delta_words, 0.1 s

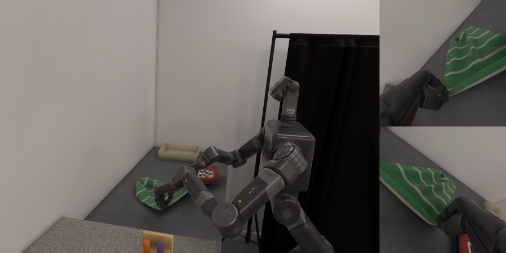R 40 692 1363, -4 100 2, -93 -4 37, 0, tips 14 39 125, 22 49 125, 4 48 125, -13 47 122, -28 49 110. L -83 692 1136, -4 100 2, 89 4 -46, 0, tips 16 -39 124, 21 -51 126, 7 -49 127, -13 -47 122, -28 -49 109. Base. Camera 760, 1 26 97, 100 -6 0

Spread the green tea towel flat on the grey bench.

R left 7 up 17 near 5 ccw 2t505538480i496478489m501490494r500500500l500500500 L right 1 up 16 near 8 ccw 3t503465481i498520490m498512493r500500500l500500500
